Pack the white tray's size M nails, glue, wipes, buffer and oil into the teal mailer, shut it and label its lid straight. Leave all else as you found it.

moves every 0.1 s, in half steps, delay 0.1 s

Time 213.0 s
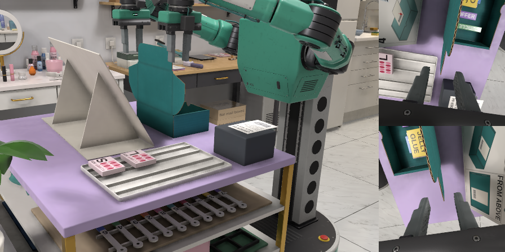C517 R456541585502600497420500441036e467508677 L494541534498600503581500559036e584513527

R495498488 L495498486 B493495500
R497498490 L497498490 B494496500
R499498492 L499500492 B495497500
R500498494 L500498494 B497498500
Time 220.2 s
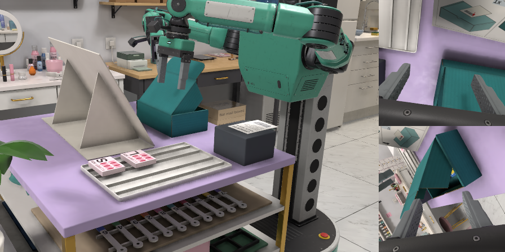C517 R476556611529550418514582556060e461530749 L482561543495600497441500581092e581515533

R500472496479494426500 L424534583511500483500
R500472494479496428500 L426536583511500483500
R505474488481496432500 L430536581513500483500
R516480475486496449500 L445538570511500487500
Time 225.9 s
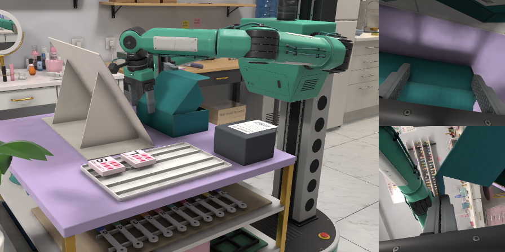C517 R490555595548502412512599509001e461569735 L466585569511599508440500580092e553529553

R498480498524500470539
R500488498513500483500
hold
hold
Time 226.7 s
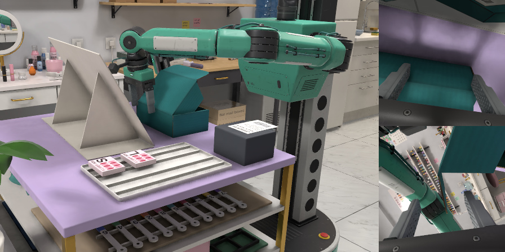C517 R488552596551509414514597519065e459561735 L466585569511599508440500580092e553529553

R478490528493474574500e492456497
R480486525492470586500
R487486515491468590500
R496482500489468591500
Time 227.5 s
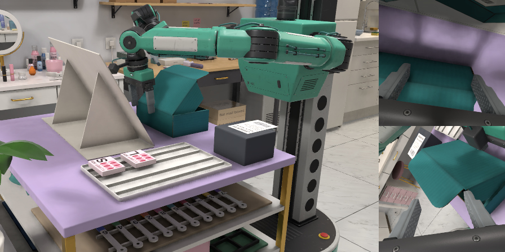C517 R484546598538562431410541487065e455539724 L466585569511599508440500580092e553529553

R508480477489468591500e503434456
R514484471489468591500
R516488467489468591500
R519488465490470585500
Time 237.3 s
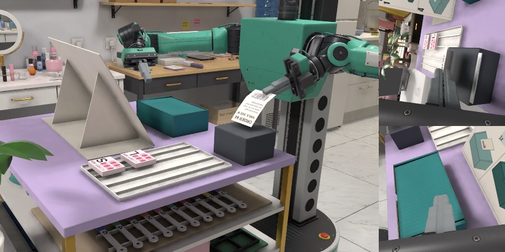C517 R469564581536559428410501456000e455550713 L549558522413544477538588528000e687543534

L414496580
L409498587e380446441
L409498589e372442446
L411496590500502502500e361448458
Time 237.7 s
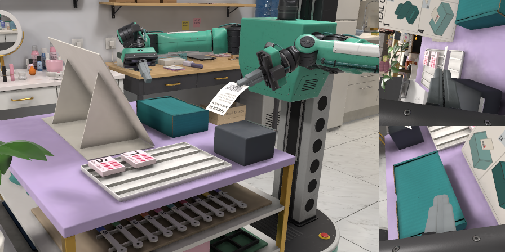C517 R469564581536559428410501456000e455550713 L531557538413544477538588528000e664532522

L411500590e352458467
L409500587e345464476
L409498587e342468490
L411498588e345472503
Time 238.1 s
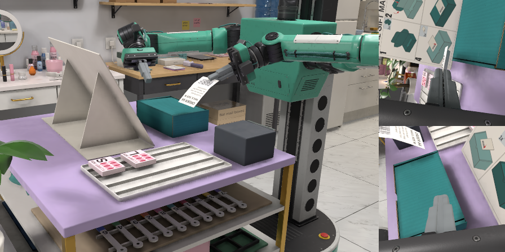C517 R469564581536559428410501456000e455550713 L512557556413544478538588528000e632524517

L416498584e353480513
L426500575e372490519
L444506558e402500519
L467516534e443506512
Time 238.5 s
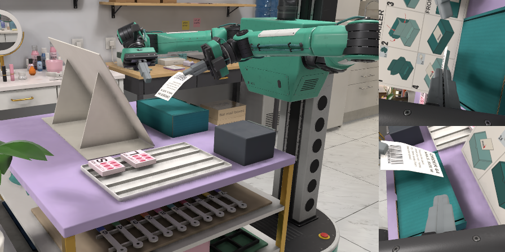C517 R469564582536559428410501456000e455550713 L495558573413544477538588528000e606521521

L487522515
hold
L502502502
hold
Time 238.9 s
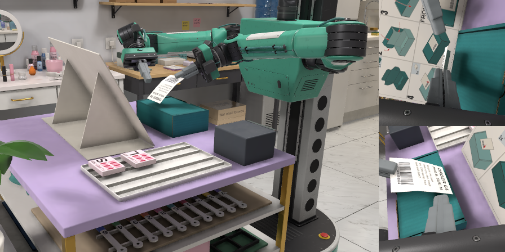C517 R469564581536559428410501456000e455550713 L492561576413544477538588528000e602522522

hold
hold
hold
L504498500
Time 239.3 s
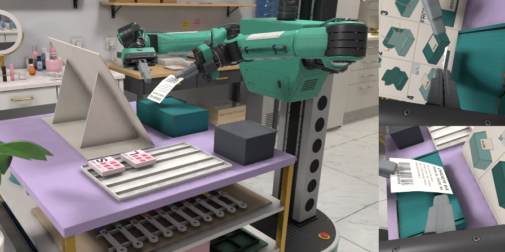C517 R469564582536559428410501456000e455550713 L491561576413544478538588528000e602522521

hold
hold
hold
L500510504
R504500500 L499520508502500500500
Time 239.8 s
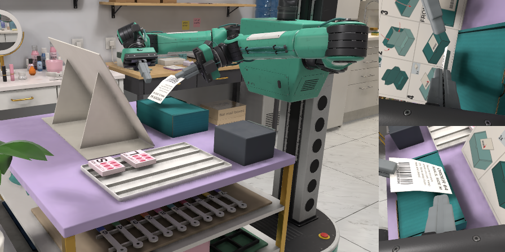C517 R469564582536559428410501456000e455550713 L492561576413544478538588528000e602523521

R509508489508502505500 L499524508
R516518473519504509500 L504522504
R527526458529508514500 L512524507
R534536448535508519500 L517528509
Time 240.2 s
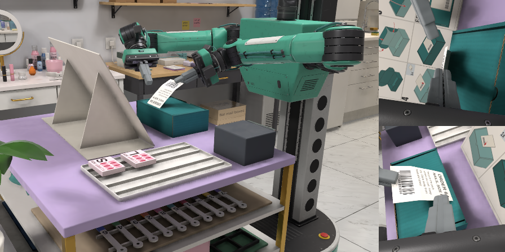C517 R471566578532567433409501458000e456545705 L492566577413544478538588528000e601527521

R532538448537508519500 L517532511
R527536454533508516500 L515536511e496522496
R518534469523506512500 L511534511e494520498
R511532485514504507500 L507528509e494518500
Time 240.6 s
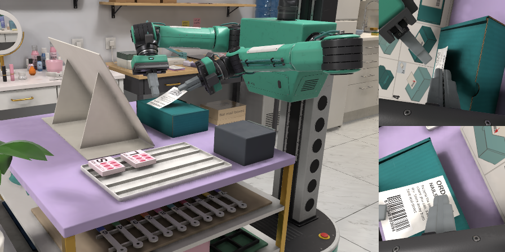C517 R477575567520584450407500463000e460536687 L495574579413544478538588529000e599531521

R504532496 L506518506
R504530500 L502506504
R502520502
R502520502 L502500502500502500500
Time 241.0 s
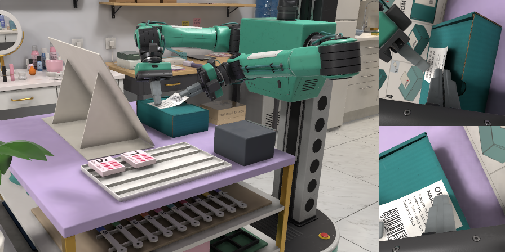C517 R478579566517586452407499464000e460537685 L496577580413544478538588528000e599532521

hold
hold
L500492502502500500514
L500488502
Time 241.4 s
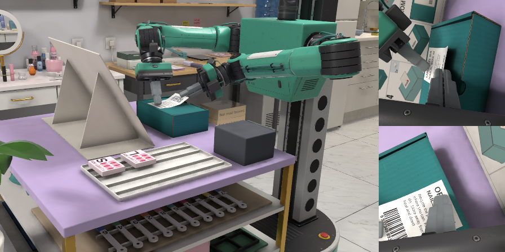C517 R478579566517586452407499464000e460537685 L496577580413544478538588528000e599532521

hold
L504494502
L514492503
L526484506500500500516
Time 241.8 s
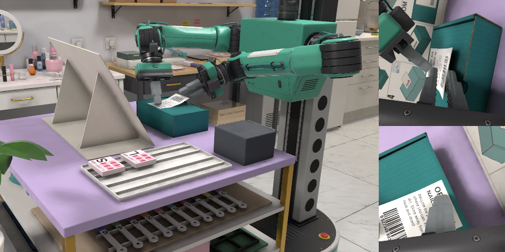C517 R478579566517586452407499464000e460537685 L497575580413544478538588528014e600532521

L531472508
R502518502 L532458506e522474498
R502508502 L532444502e530460498
R502498502 L536434497500500500530e544458495
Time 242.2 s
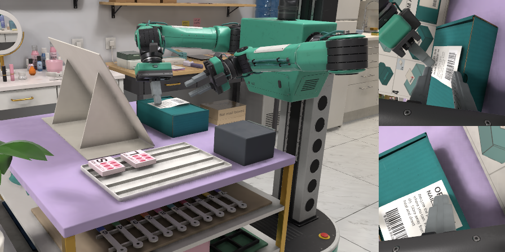C517 R478579566517586452407499464000e460537685 L503567581413544478538588528030e605526520

R502488502 L546440477e573468491
R506480504 L557450458e601482487
R521480516 L568462443e625496489
R538490527 L573468435e637508496
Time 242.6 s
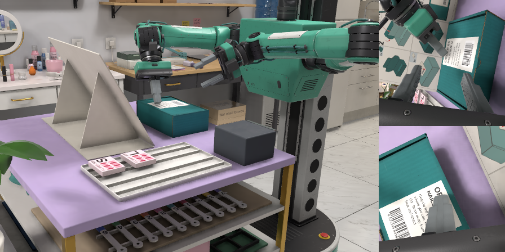C517 R478577566518586453407500464000e460536686 L513557575413544478538588529060e625522518

R542498533 L571472435e640518502
R538502529 L563474440498500500500e626520509
R523516520 L549480456
R509524509 L532486470
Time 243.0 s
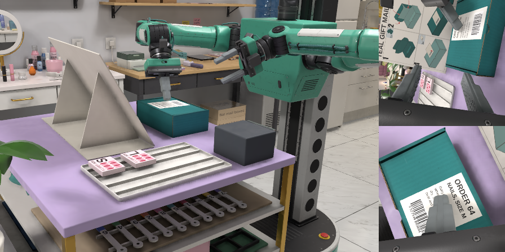C517 R487577572517586453407499464000e459535690 L527552562413544478538588528060e651526519

R500506504 L515492485
R502480504
R517478515e500484506
R534490529e497488514
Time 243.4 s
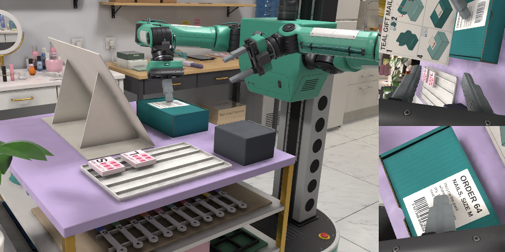C517 R487577572518586453407499464000e459534690 L530551558413544478538588528060e656527520

R540496533e497492516 L502498504
R536500529
R523516518
R510526507
